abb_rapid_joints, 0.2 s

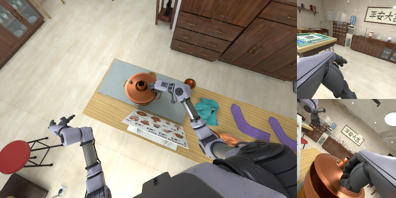R joints -5 11 106 61 -54 -55, 483 -173 216, 35 35 -87, 61 62 50, 16, tips 15 31 124, 22 61 125, 5 63 126, -12 43 55, -28 40 51. L joints -4 10 97 -35 -57 116, 507 427 255, 69 -2 -72, -6 -100 -3, 96, tips 15 12 123, 26 -105 124, 5 -106 125, -16 -106 122, -40 -102 103. Torso joints 650. Base. Camera 208 -21 954, 29 -12 -95, -40 -92 0
T_ROB_R: MoveAbsJ [-4.7,10.9,105.6,61.3,-53.5,-55.3], vmax, fine, tool0;
T_ROB_R: g_MoveTo 16.2;
T_ROB_R: Set_thumb [14.6,31.0,123.8];
T_ROB_R: Set_index [21.7,61.3,125.4];
T_ROB_R: Set_middle [5.0,63.1,125.7];
T_ROB_R: Set_ring [-11.8,42.9,55.5];
T_ROB_R: Set_little [-27.8,40.3,51.0];
T_ROB_L: MoveAbsJ [-4.0,10.4,96.9,-35.1,-56.8,115.7], vmax, fine, tool0;
T_ROB_L: g_MoveTo 96.0;
T_ROB_L: Set_thumb [15.0,12.0,123.1];
T_ROB_L: Set_index [25.9,-105.4,124.4];
T_ROB_L: Set_middle [5.0,-106.2,125.3];
T_ROB_L: Set_ring [-16.1,-106.4,121.7];
T_ROB_L: Set_little [-39.7,-102.0,103.2];
Set_torso [650.0];
Set_base [0.0,0.0,0.0];

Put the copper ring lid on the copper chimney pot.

T_ROB_R: MoveAbsJ [-4.7,11.1,104.6,62.6,-53.1,-57.1], vmax, fine, tool0;
T_ROB_R: g_MoveTo 1.3;
T_ROB_R: Set_thumb [18.3,56.8,113.8];
T_ROB_R: Set_index [20.7,47.0,120.2];
T_ROB_R: Set_middle [5.0,47.8,118.2];
T_ROB_R: Set_ring [-11.6,42.5,55.8];
T_ROB_R: Set_little [-27.5,39.9,51.0];
T_ROB_L: MoveAbsJ [-3.9,10.4,96.9,-35.1,-56.8,115.7], vmax, fine, tool0;
Set_base [0.0,0.1,0.0];
